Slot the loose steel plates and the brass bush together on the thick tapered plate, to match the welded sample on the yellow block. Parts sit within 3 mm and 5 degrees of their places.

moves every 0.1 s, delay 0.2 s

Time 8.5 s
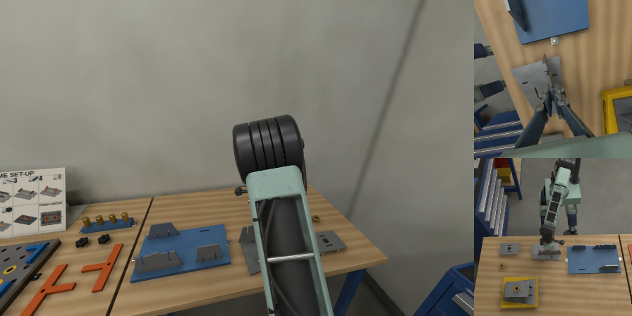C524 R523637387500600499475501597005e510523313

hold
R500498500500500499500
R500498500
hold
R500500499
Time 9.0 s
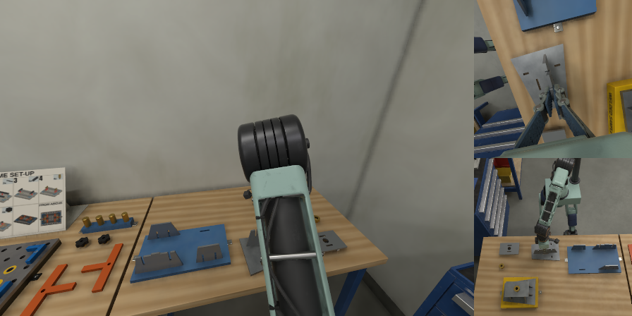C524 R528639386501600499475501597005e512523313

R500503499
R500504499
R500502500
hold
R500499501
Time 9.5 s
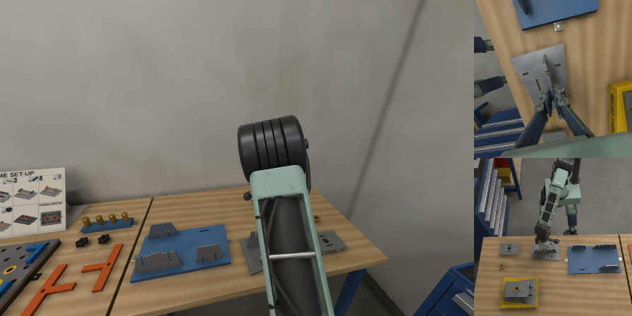C524 R528640386501600499475501597005e512524314

R499499502
hold
R499498502501500500500
R500499501503500501500
R500500500504500501500
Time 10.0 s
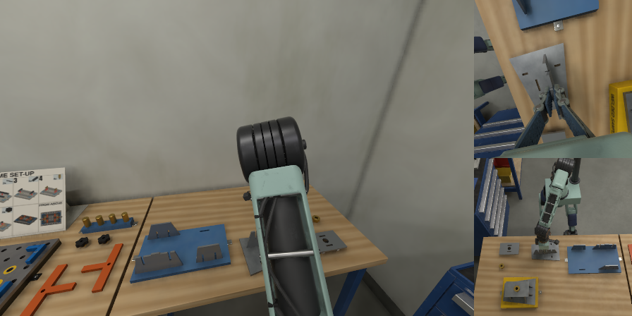C524 R528641386501600498475502597005e511525315

R500501498504500501500
R500502499
R500504500
R500502500
R500501500
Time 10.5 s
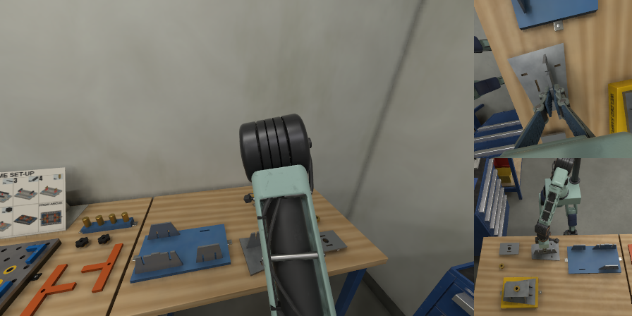C524 R529642385500600502475498597005e512523313

hold
hold
R500501500500500500518
R500500500
hold
R500498500
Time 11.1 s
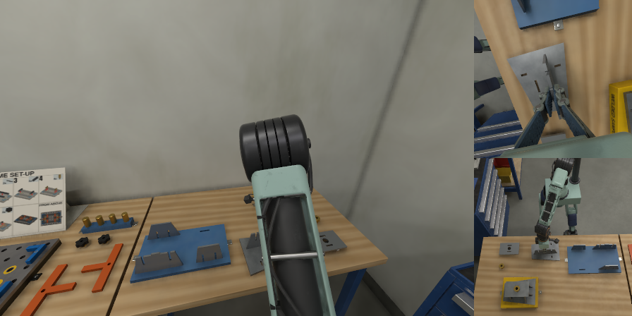C524 R529643385500600502475498597006e512523314

R500492500
R498484499500500500512
R490474497
R480470495
R462479490500501500500
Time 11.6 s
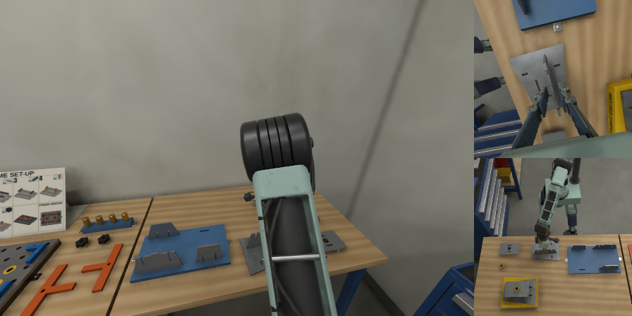C524 R528639385500600502475498597030e513522311

R447492486
R439499484499501500500
R439499483e480498487
R440499484499501500500
R440499484
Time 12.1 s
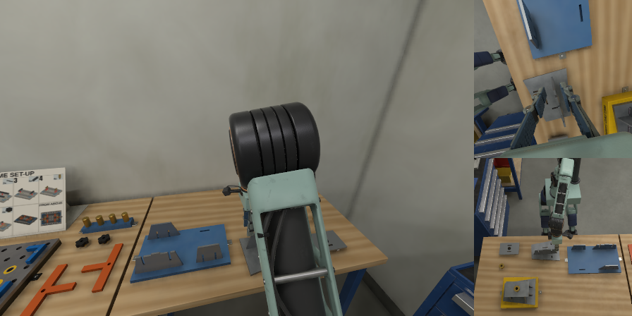C524 R506630379500600502476498597036e508518302

R439499484
R441498484
R440499484499501500500
R441499485
R439499484500501501500
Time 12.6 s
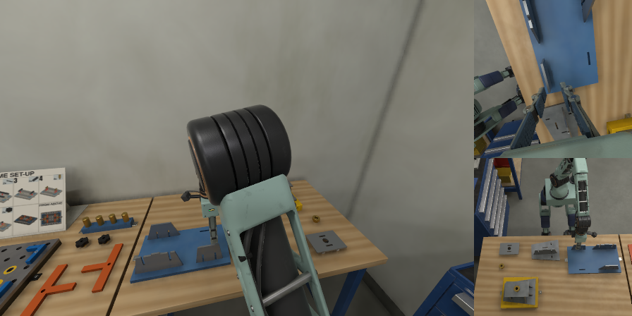C524 R473629370500600501477499597036e498518296

R439499483e475510496
R440499484500501501500e473512496
R444499485e475513498
R455502488
R469505492
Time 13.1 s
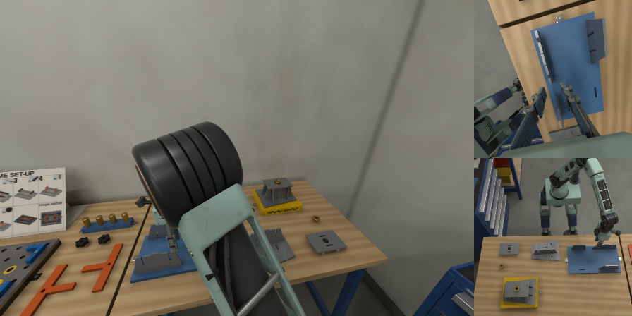C524 R440629361501600501480499598036e484523295

R486504496
R496501499
hold
hold
R501512500
